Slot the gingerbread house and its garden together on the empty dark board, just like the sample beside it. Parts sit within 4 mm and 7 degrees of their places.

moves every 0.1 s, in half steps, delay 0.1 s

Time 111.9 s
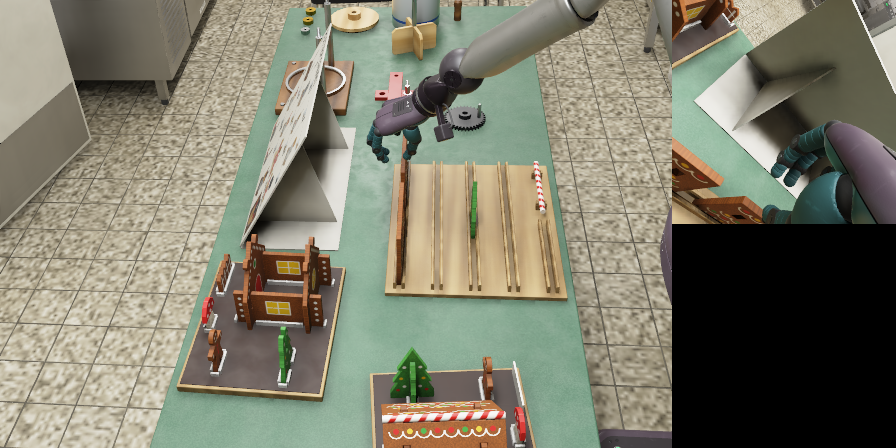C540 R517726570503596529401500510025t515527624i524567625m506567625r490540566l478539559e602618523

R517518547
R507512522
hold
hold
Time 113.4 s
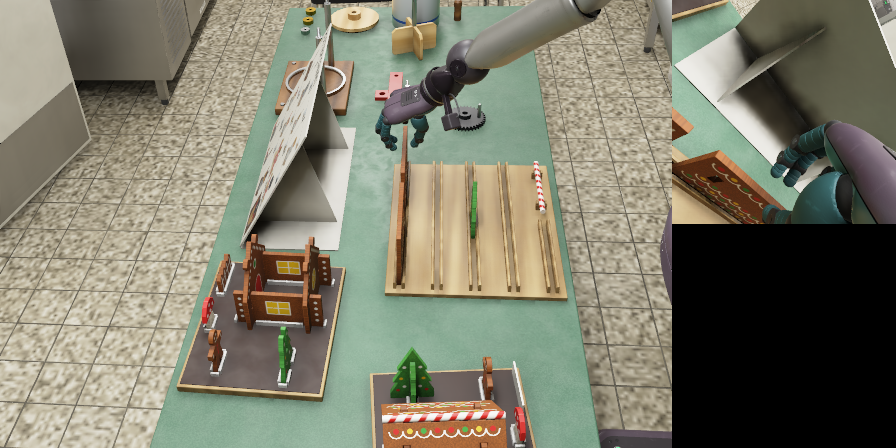C540 R520729580503595531401500510023t515528624i524566626m506566625r490540566l478539559e605622531

R505544514t499505500i500494500m500495500
R503538512i500494500m500495500
R503530508t500504500i500494500m500495500
R502516504t500505500i500494500m500495500
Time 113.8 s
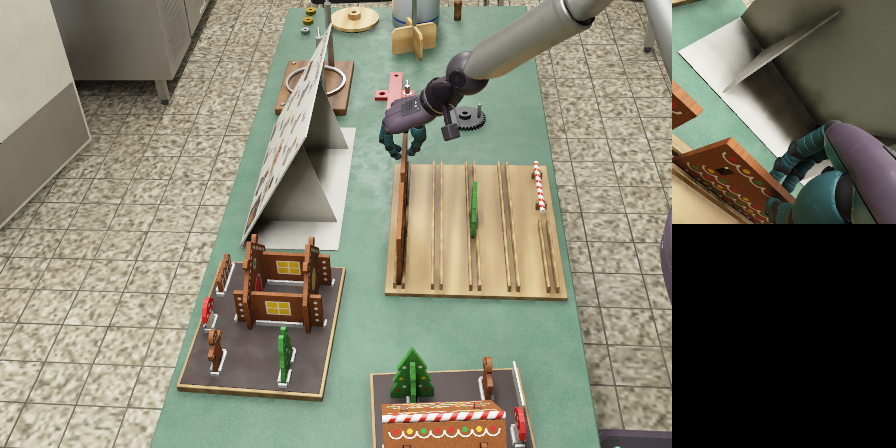C540 R521736583503595531401500510009t515534625i524558626m506559625r490540566l478539559e604627535

Rt500503500m500495500
Ri499497499m500499499
Rt501513495i498494497m500496497r500500499l501500499
Rt503523491i497490495m499492495r500500497l501500497
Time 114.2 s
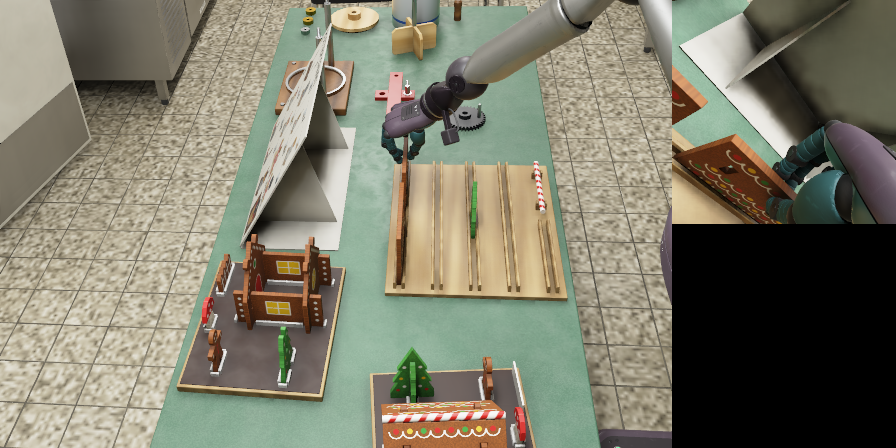C540 R521738583503595531401500510005t515535625i525554626m506555626r490540566l478539559e603628536

Rt504528488i496486494m499488494
Rr500500497
Ri497485494r500500497l500500498
Rl500500498
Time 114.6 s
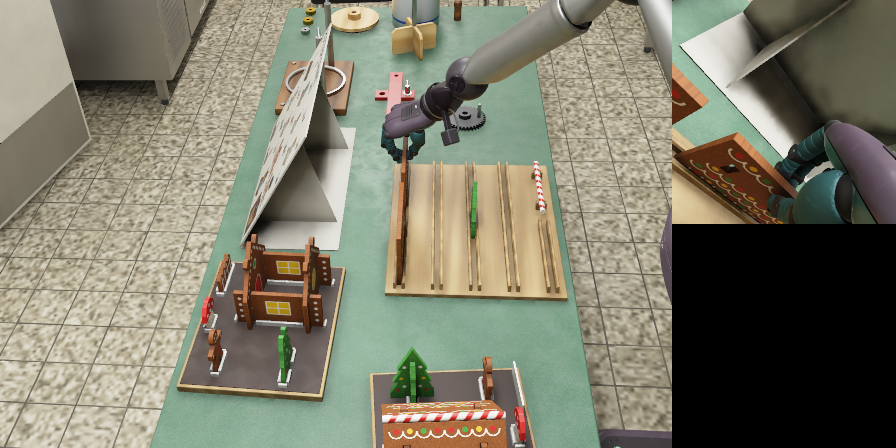C540 R521739583503595531401500510002t514537624i523555626m506555625r490540562l479539556e603628536

Rr500500497l500501498
R502490498
R502480498r500501497l500501498
R502462498
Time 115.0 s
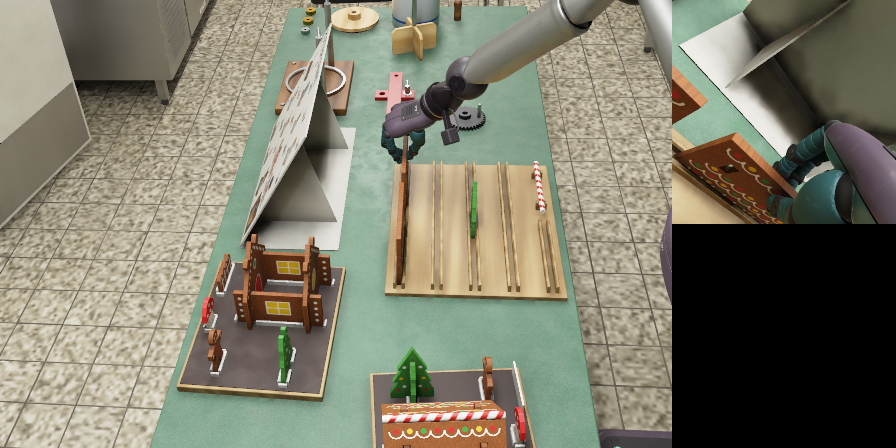C540 R521738583503595531401500510002t515537624i525554626m506555625r490540559l479540554e603628536

R502452498
R502460498r499501499l500501498
R502476500
hold
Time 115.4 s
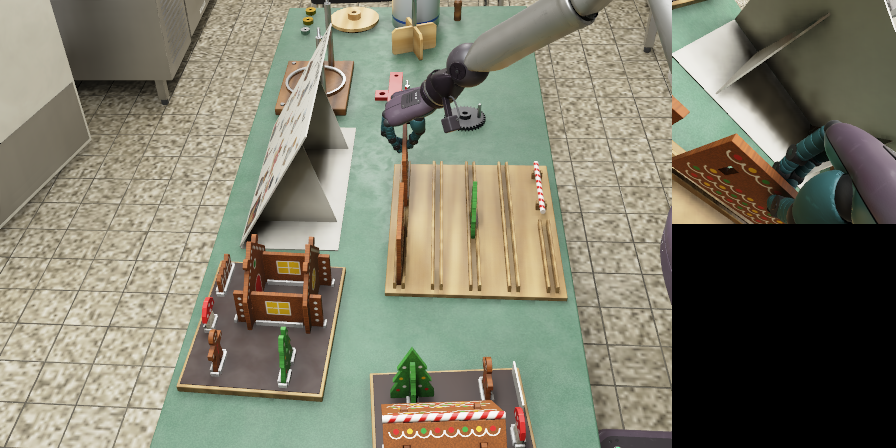C540 R521731583503595531401500510002t515537624i525554626m506555625r490541557l478541552e605625534

Rr500501499
hold
R502494498
R502474498
R502448498
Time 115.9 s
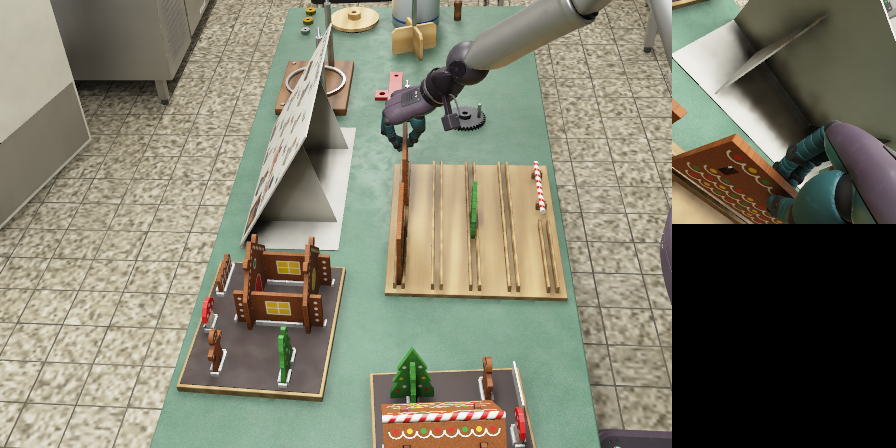C540 R521731584503595531401500510002t515537624i525554626m506555625r490542556l478542551e606624534

R502412498
R502388494
R496374476502494498500
R491380453506486494500
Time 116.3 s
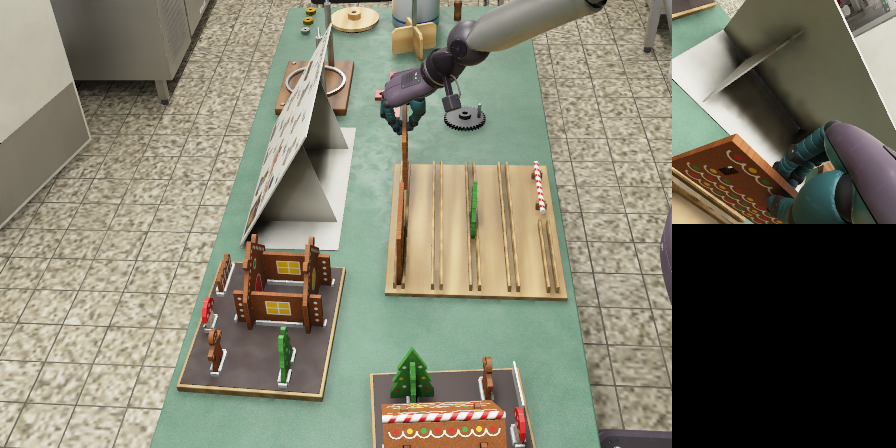C540 R521719583503595531401500510002t515537624i525554626m506555625r490542556l478542551e609619529

R482408417509476489500
R476442389511468485500
R471472372513464483500
R471486366513462483500
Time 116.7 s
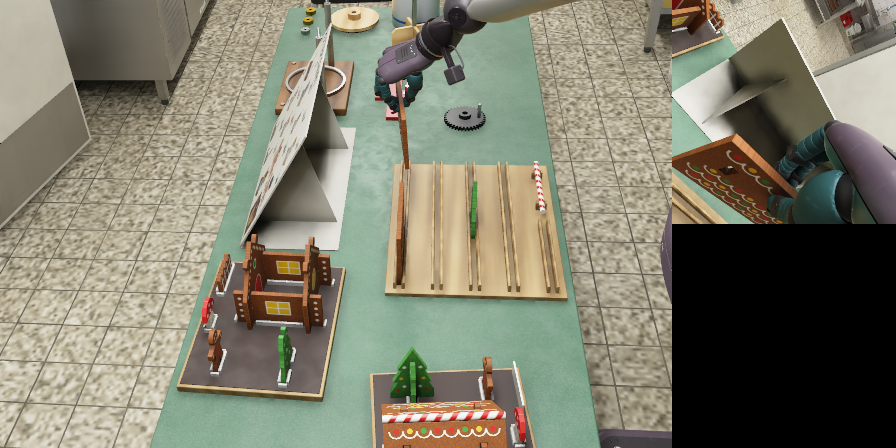C540 R518702572504593536400505498002t515537624i525554626m506555625r490542556l478542551e613612519

R471492364513462483500
R471494364513460483500
R471496362515460481500
R469498364515460481500
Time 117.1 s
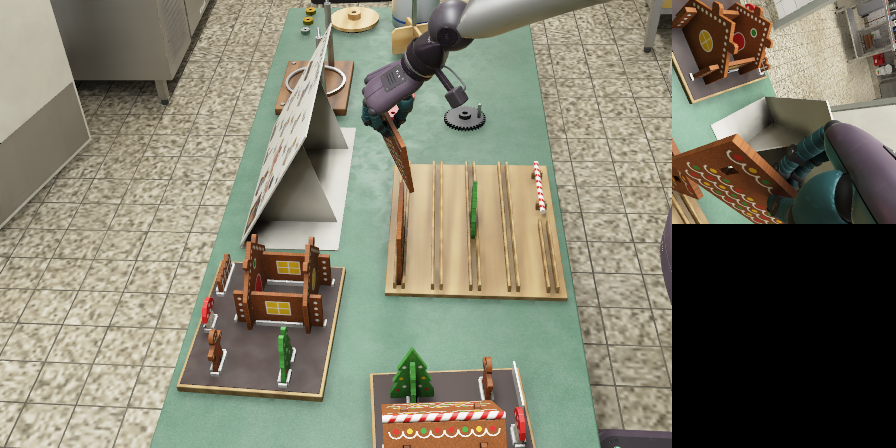C540 R512700549504590544404516476002t515537624i525554626m506555625r490542556l478542551e610609510

R467500370515460483500
R464502380513460483500
R461506392513458483500
R457510405515458481500
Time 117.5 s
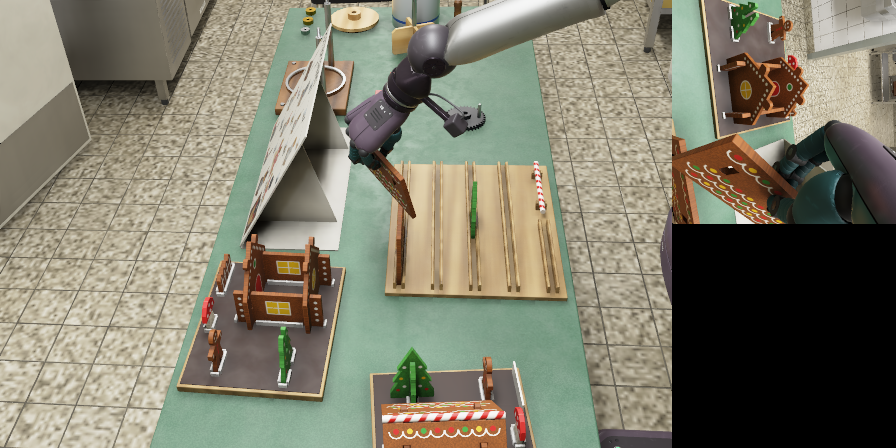C540 R505700526502585553415529456002t515537624i525554626m506555625r490542556l478542551e605608504

R452514419515458481500
R447520433515460483500
R443526454515460483500
R440530470515460483500
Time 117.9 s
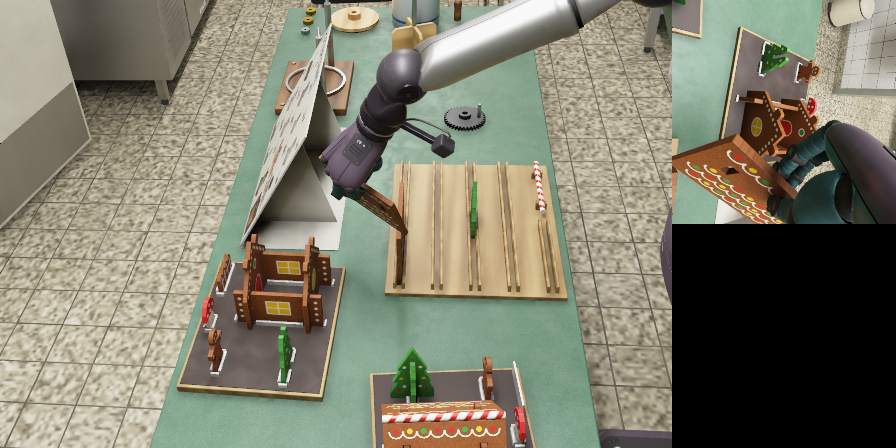C540 R496702511497580560433543440002t515537624i525554626m506555625r490542556l478542551e595613502

R435536488517458483500
R430542505517458483500
R425546521517458483500
R422548529517460485500
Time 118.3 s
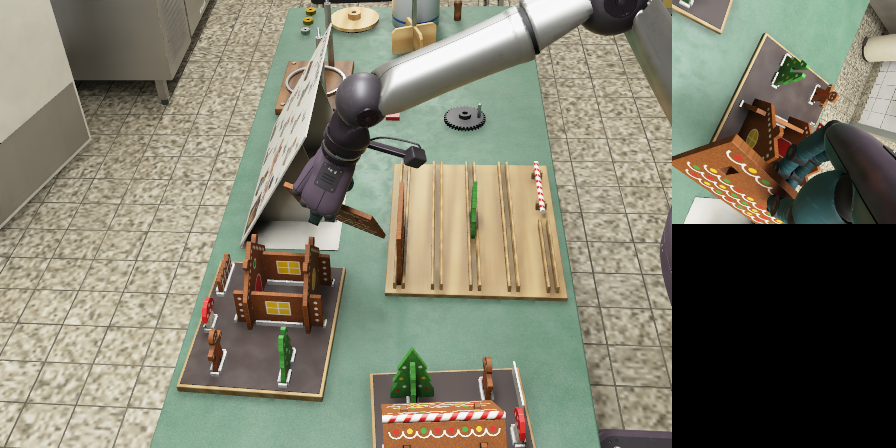C540 R484708508490575566455555430002t515537624i525554626m506555625r490542556l478542551e582623503

R422550533515460485500
R428550531515462485500
R443548524513470487500
R463544515509478491500
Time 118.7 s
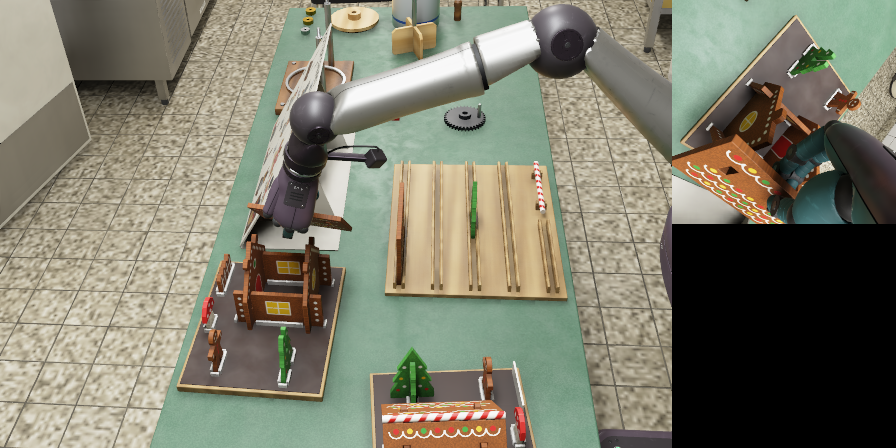C540 R470717514481570569478566428002t515537624i525554626m506555625r490542556l478542551e568640504

R482528507
R494512502
hold
hold
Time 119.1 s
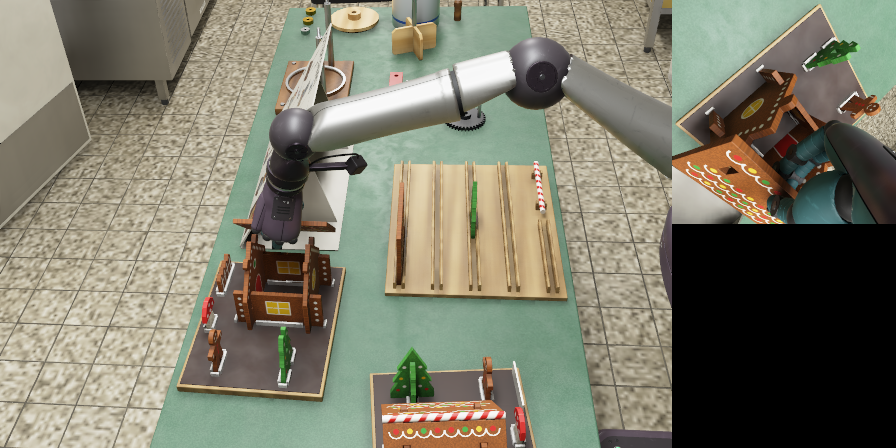C540 R465723516477568570488569429002t515537624i525554626m506555625r490542556l478542551e563649503

hold
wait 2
R504498504
hold
hold
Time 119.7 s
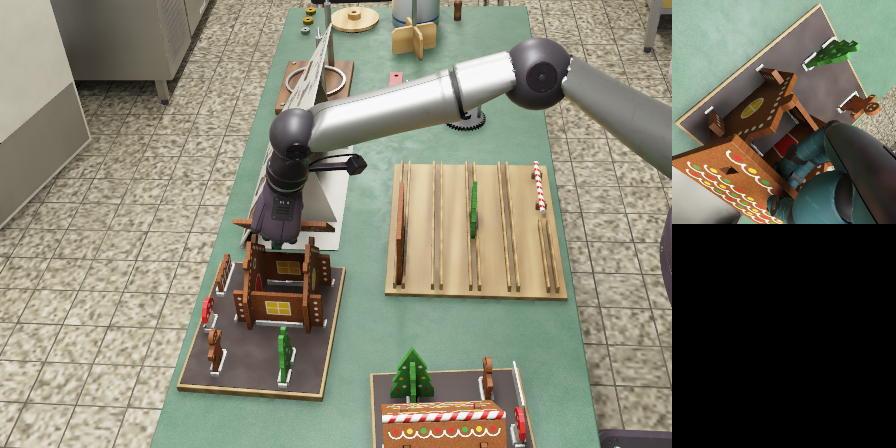C540 R465723516477568570488569429002t515537624i525554626m506555625r490542556l478542551e563649503

R502498500
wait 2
R502500498502500500500
R502504494
R501506492
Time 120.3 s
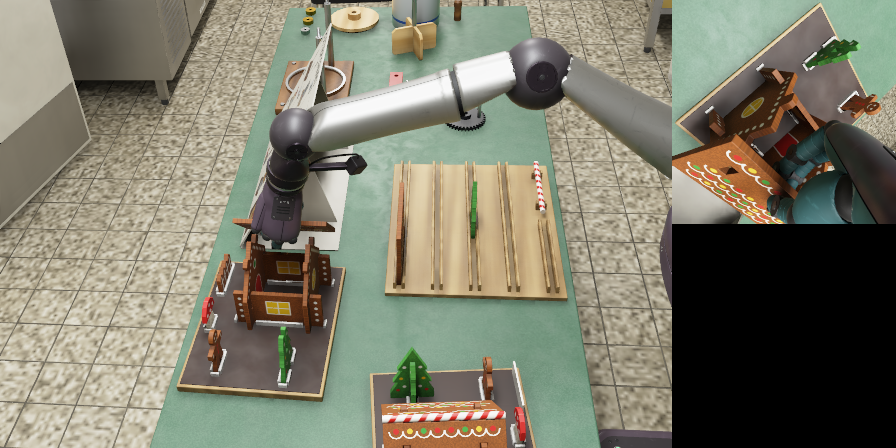C540 R465723516477568570488569429002t515537624i525554626m506555625r490542556l478542551e563649503

R501506492502500500500
R503508492
R503510490
R501510488
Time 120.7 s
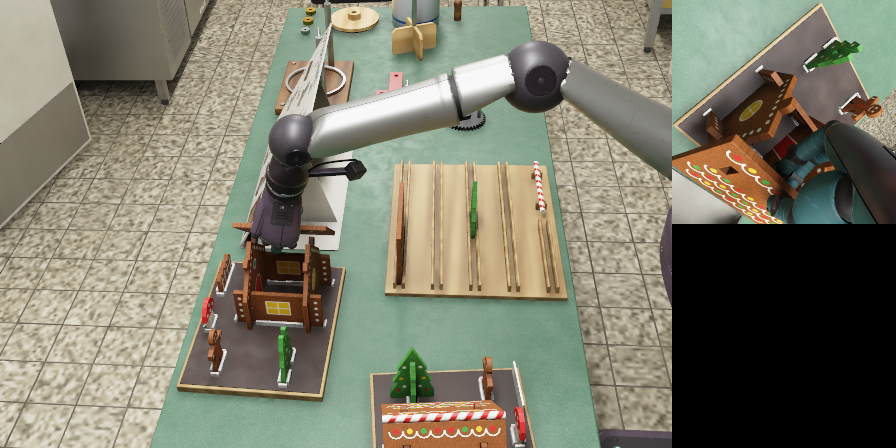C540 R465725514477567571488570430002t515537624i525554626m506555625r490542556l478542551e562650502

R501510488
R501510488
R501510490
R501508490
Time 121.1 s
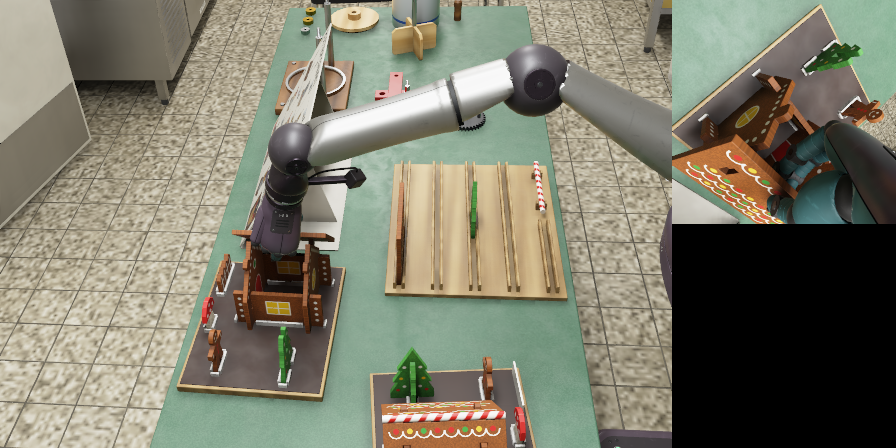C540 R464727512477567571488570430002t515537624i525554626m506555625r490542556l478542551e561650501

R501508490
hold
hold
hold
